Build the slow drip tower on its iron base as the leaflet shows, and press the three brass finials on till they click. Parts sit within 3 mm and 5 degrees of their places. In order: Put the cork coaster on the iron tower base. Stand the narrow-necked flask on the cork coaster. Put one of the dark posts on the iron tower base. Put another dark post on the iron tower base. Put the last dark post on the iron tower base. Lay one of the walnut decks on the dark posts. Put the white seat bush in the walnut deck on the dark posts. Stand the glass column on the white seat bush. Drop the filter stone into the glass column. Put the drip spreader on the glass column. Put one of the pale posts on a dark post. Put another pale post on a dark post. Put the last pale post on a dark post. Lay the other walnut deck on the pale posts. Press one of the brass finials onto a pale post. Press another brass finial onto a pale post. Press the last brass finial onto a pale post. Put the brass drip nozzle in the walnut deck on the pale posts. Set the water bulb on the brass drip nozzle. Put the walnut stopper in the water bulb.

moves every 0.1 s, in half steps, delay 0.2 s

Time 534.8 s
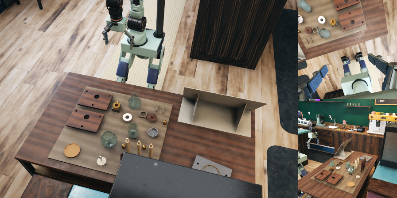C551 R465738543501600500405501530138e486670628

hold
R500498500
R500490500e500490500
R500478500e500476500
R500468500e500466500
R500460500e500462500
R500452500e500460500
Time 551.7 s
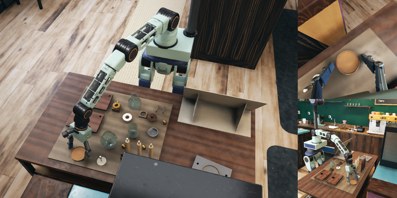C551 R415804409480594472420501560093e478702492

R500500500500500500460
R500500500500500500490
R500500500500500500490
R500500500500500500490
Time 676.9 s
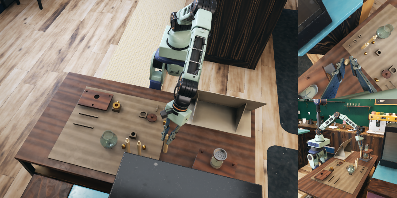C551 R531746398480594473422501563018e562646496

R577428481500472500500
R582432477500470500500
R588438476500468500500
R591446476498468499500
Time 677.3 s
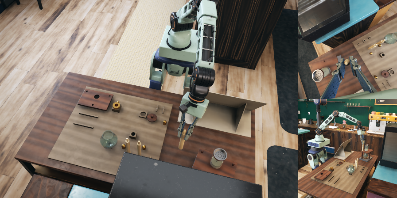C551 R548730394486594469410501544018e564642500

R592452474498472499500
R597460473500472500500
R603474472500472500500
R606486472498472499500
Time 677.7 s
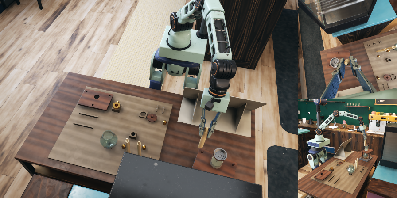C551 R569719389493594467403501522018e567644499

R604494473498472499500
R599506474498472499500
R593522475500472500500
R573540480500478500500
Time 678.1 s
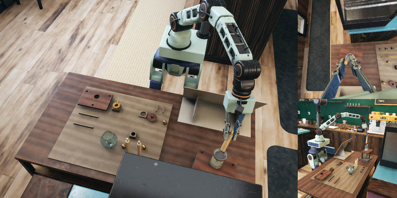C551 R592717383501594466400501501018e573652493

R549552486498488499500
R527566492
R515576496
R507564497
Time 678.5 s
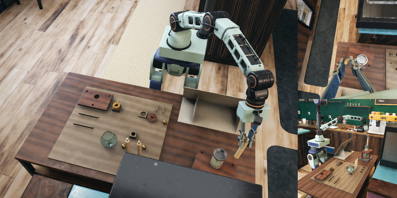C551 R604728380504594466400501490018e577660488

R500538500
R499516502
hold
hold
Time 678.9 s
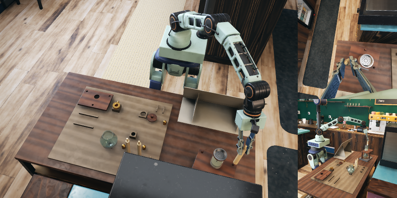C551 R604738379504594465400501491018e578662487

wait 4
R499502502501498498500
R498506503
R496510502
R497510500
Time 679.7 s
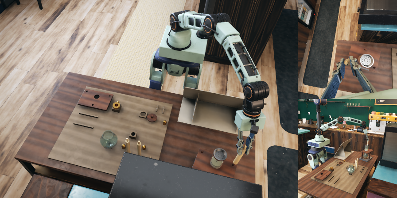C551 R604739380505594466401502490018e577662487

R500510500
R500512500
R500512500
R500510500
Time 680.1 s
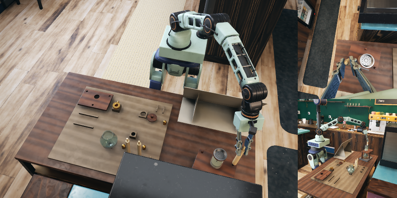C551 R604741380505594466401502490018e577662487

R500510500
R500510500
R500512500
R500510500
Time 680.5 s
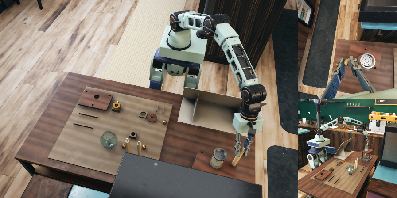C551 R604744380505594466401502490018e577662487

R500508500
hold
hold
hold
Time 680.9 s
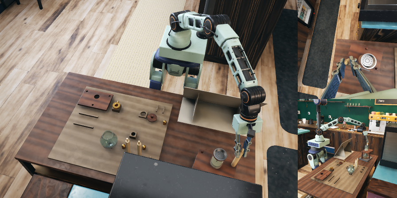C551 R604745380505594466401502490018e577663487

R500500500500500500518
hold
hold
hold
hold
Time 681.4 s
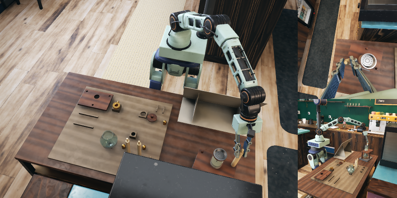C551 R604745380505594466401502490031e577663487

hold
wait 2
R500488500
R500472500
R500446500
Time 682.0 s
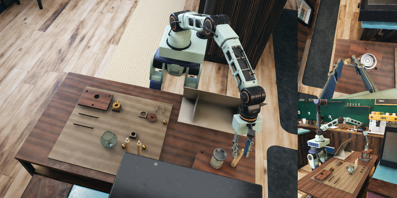C551 R604745380505594466401502490036e577663487

R499430502
R493432503
R488448504500500500504
R480468503500504500500
